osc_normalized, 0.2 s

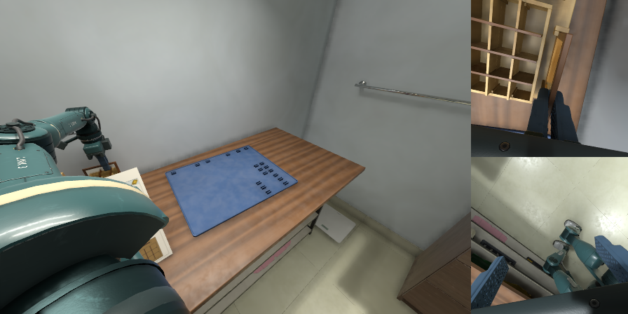R 370 -278 372, -1 -1 -100, -76 -65 1, 110. L 182 805 158, 0 0 -100, 36 93 0, 6. Base. Head 40 34. Camera 97 57 573, 63 53 -56, 64 -77 0

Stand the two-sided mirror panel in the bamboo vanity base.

[0.000, 0.000, 0.000, 0.000, 0.000, 0.000, -1.00, 0.001, 0.000, -0.031, 0.000, 0.000, 0.000, 1.00, 0.000, 0.000, 0.000, 0.000, 0.000]
